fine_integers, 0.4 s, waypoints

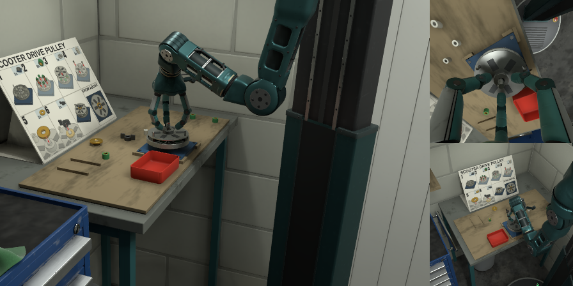R 180 -341 97, 0 1 -100, 49 87 0, 42, tips 0 -29 152, 25 14 152, -25 14 152. Base. Camera 1057 730 594, -66 -66 -37, -72 69 6
17960,-34148,9702,-7970,-30379,-79,4157,0,-2933,15239,2507,1447,15207,-2510,1449,15226,0,0,0

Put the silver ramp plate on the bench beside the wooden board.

17928,-34156,8158,-7976,-30386,-54,4172,0,-2942,15238,2517,1449,15202,-2522,1452,15220,-1,0,-2
